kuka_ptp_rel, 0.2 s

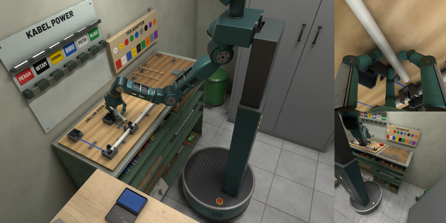R joints -33 40 81 -16 -84 -159, 559 278 885, 0 0 -100, -99 -15 0, 39, tips 0 -28 153, 24 14 153, -24 14 152. Torso joints 614. Base. Camera -208 988 1823, 38 -62 -68, -88 -47 -6

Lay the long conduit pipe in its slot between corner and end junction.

GRIP(34.7)
SET_thumb({thumb_x 0.0, thumb_y 3.1, thumb_z 0.0})
SET_index({index_x -2.9, index_y -2.3, index_z 0.1})
SET_middle({middle_x 2.0, middle_y -1.2, middle_z 0.0})
